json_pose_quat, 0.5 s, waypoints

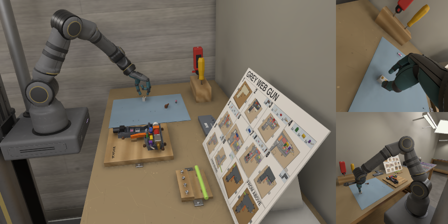R 438 227 40, 1 0 -100, 95 -31 1, 14, tips 13 21 105, 13 58 106, 5 37 62. Base. Camera 450 -1081 535, 7 90 -42, 99 -10 -6
{"arm": {"position": [0.438, 0.227, 0.040], "rotation": [0.002, 0.809, 0.588, 0.002], "gripper": 0.014, "thumb": [0.013, 0.021, 0.105], "index": [0.013, 0.058, 0.106], "middle": [0.005, 0.037, 0.062]}, "base": [0.000, 0.000, 0.000]}

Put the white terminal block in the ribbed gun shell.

{"arm": {"position": [0.438, 0.226, 0.018], "rotation": [-0.001, 0.806, 0.592, -0.001], "index": [0.013, 0.057, 0.106]}}
